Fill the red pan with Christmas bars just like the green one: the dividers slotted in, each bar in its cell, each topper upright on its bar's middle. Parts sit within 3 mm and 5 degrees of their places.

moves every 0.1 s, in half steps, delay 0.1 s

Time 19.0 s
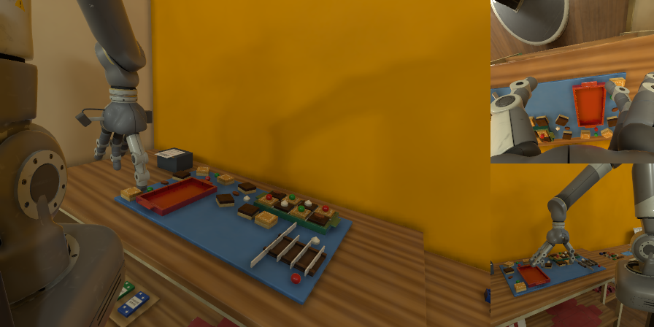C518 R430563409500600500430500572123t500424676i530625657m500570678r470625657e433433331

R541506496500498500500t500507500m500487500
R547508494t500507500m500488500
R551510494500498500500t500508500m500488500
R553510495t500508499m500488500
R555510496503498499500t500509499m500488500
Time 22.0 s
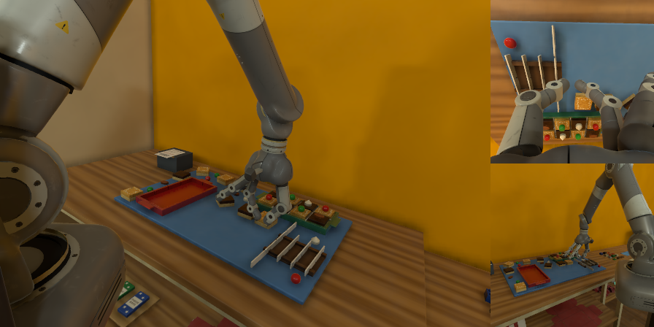C518 R518584401497600502420496560009t500483676i530625657m500515678r470625657e466447352

R536520497
R529520498
R524518498
R517520498500498500500
R512518500
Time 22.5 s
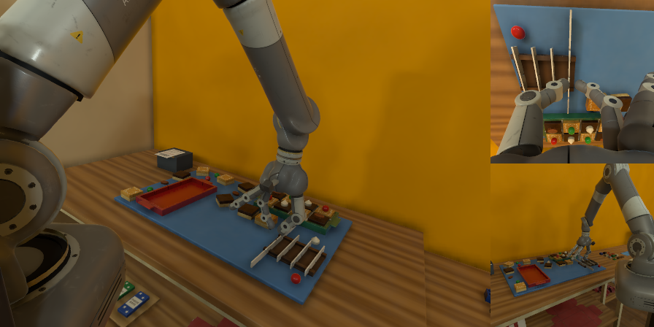C518 R526589400497600502419496559009t500483676i530625657m500515678r470625657e473451355

R505516498
R501512498
R500508500
hold
hold
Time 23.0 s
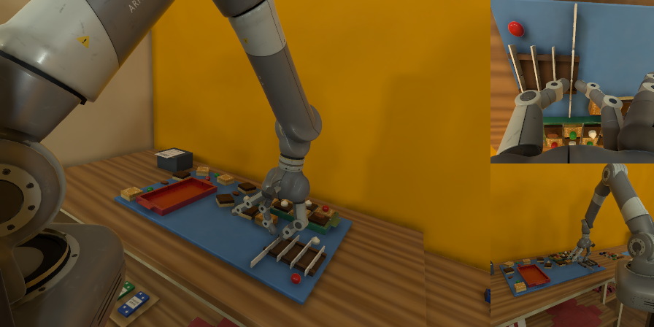C518 R527592400497600502419496559009t500483676i530625657m500515678r470625657e474453356

hold
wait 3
R498508499
R498516499
R498518499
R500516500
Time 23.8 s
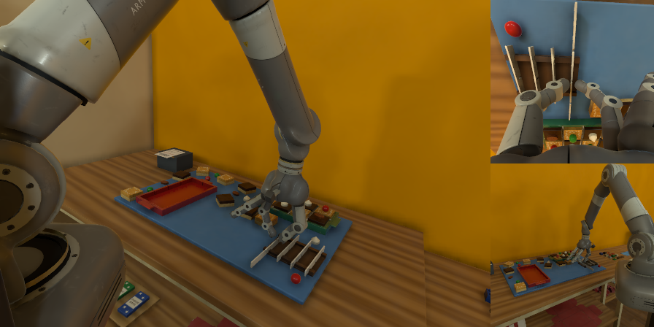C518 R527595400497600502419496559009t500483676i530625657m500515678r470625657e475454357

R500512500
R500510500
R500508500
hold
hold
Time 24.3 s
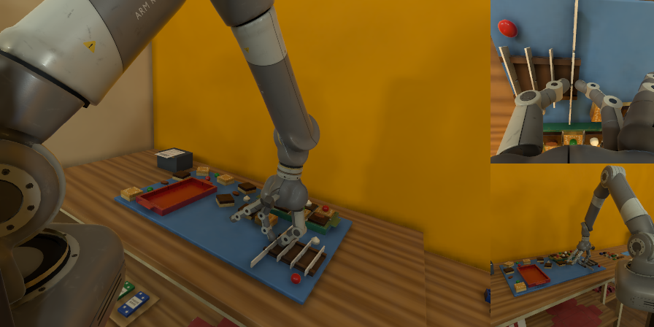C518 R527597400497600502419497559009t500483675i530625657m500515678r470625657e476455358

Rt500504500m500496500
hold
Rm500496500
Rt500504500m500496500
R497502501t500504500m500496500
Rt500499500m500499500
